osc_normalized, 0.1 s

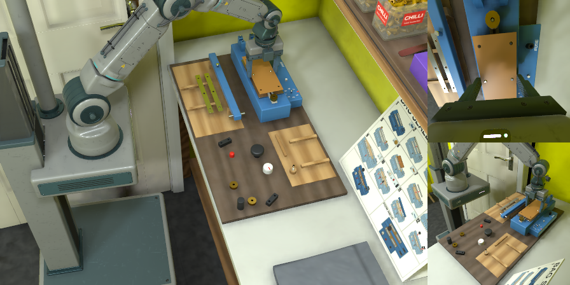R 613 174 106, 0 0 -100, 100 10 0, 79. Camera 217 -1179 1383, 11 64 -76, 98 -17 0

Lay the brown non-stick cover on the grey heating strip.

[0.000, 0.000, -0.007, 0.000, 0.000, 0.000, -0.26]
